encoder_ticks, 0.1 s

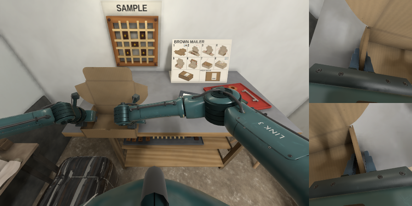R joints 78 -5 -104 78 45 -82 97, 511 83 876, 58 -11 -80, -9 -99 7, 22. L joints 68 66 -90 109 41 -51 61, 521 314 878, 60 0 -80, -1 -100 0, 9. Torso joints 415. Base. Head 0 42. Camera 112 0 1349, 74 0 -67, 0 -100 0
2941,1986,862,2933,2556,1118,3154,22,2817,2801,1020,3291,2515,1468,2740,9,415,0,0,2048,2048,2527

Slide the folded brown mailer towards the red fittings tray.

2944,2012,860,2970,2528,1146,3165,14,2818,2800,1020,3288,2517,1473,2734,0,414,0,0,2048,2048,2527
